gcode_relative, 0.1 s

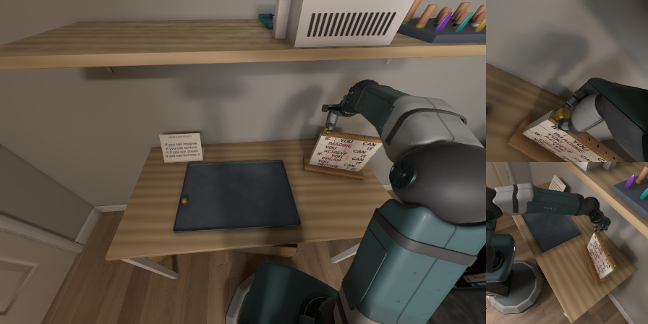R 683 122 1009, 0 0 -100, 99 17 0, 11, tips 13 28 125, 16 64 126, 6 45 72. Base. Head 26 49. Camera 11 206 1437, 60 28 -75, 43 -90 0

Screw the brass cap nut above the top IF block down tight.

G91 G1 X0.0 Y0.0 Z0.0 A0.0 B0.0 C0.0 S14.7
M100 (thumb) -0.2 -3.2 0.0
M100 (index) 0.5 3.3 0.2
